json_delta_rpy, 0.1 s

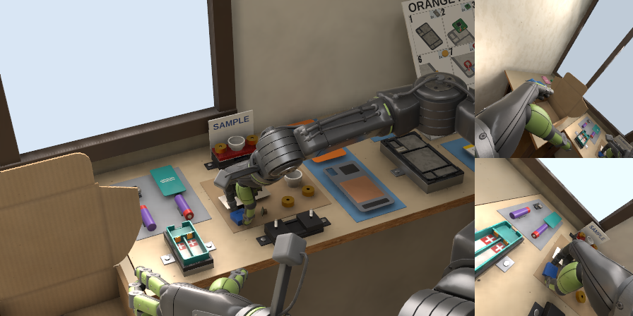R 588 54 18, 4 -1 -100, 98 -17 4, 13, tips 15 27 124, 15 67 125, 6 43 69, -10 40 61, -21 39 56. L 275 405 289, 76 -53 -38, -60 -79 -9, 96, tips 15 12 123, 21 -106 124, 4 -106 125, -13 -107 122, -28 -104 102. Base. Camera -271 795 900, 63 -54 -56, -67 -74 -4

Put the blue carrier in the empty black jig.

{"right": {"grip": 0.00}}
